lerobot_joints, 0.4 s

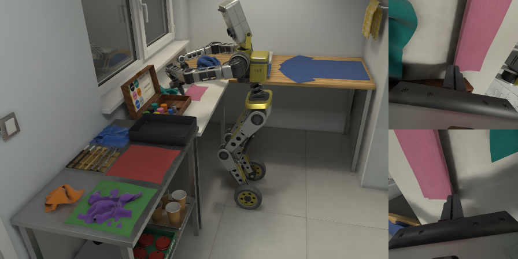R joints 81 35 -92 69 99 -100 -55, 465 -231 31, -39 0 -92, 92 0 -39, 2. L joints 78 3 -84 53 95 -101 -40, 465 13 35, -38 0 -92, -92 0 38, 2. Torso joints 358. Base. Camera -242 2148 959, 25 -84 -48, -96 -26 -5
{"right_j1.pos": 81.0, "right_j2.pos": 35.0, "right_j3.pos": -91.9, "right_j4.pos": 69.2, "right_j5.pos": 98.8, "right_j6.pos": -99.8, "right_j7.pos": -55.0, "right_grip.pos": 2, "left_j1.pos": 77.8, "left_j2.pos": 3.0, "left_j3.pos": -84.4, "left_j4.pos": 52.5, "left_j5.pos": 94.5, "left_j6.pos": -100.9, "left_j7.pos": -39.6, "left_grip.pos": 2, "t1.pos": 357.6, "forward.pos": 0.0, "left.pos": 0.0, "turn_left.pos": 0.0}

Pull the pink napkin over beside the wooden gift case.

{"right_j1.pos": 79.8, "right_j2.pos": 30.1, "right_j3.pos": -92.3, "right_j4.pos": 59.2, "right_j5.pos": 98.8, "right_j6.pos": -101.3, "right_j7.pos": -60.0, "right_grip.pos": 0, "left_j1.pos": 77.4, "left_j2.pos": -2.9, "left_j3.pos": -84.9, "left_j4.pos": 38.5, "left_j5.pos": 94.3, "left_j6.pos": -102.3, "left_j7.pos": -47.5, "left_grip.pos": 0, "t1.pos": 357.6, "forward.pos": -0.1, "left.pos": 0.0, "turn_left.pos": 0.0}
